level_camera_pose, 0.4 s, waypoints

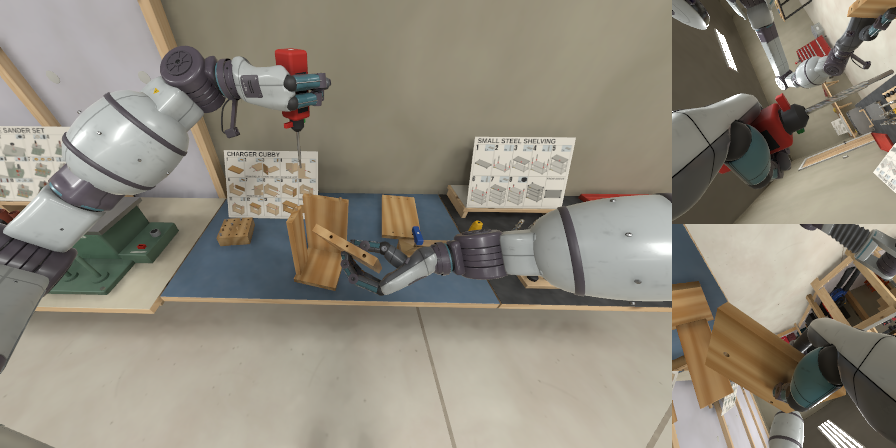R 39 385 344, -83 -11 54, -50 59 -64, 11, tips 23 42 153, 31 73 154, 7 73 155. L -17 90 515, 85 2 52, -52 11 85, 0, tips 13 -57 141, 27 -38 131, 8 -44 97. Base. Head 13 41. Camera 1442, 0 66 75, 100 0 0
R510596336417489554450559436011t500500500i500500500m500500500 L496522379585502552448511585000t500500500i500500500m500500500 B500500500 E500500

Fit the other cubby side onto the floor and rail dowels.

R500589336411489545465580451000t504538483i497476489m500485493 L496522379585503552448511585000t504482492i499503497m500505495 E499500
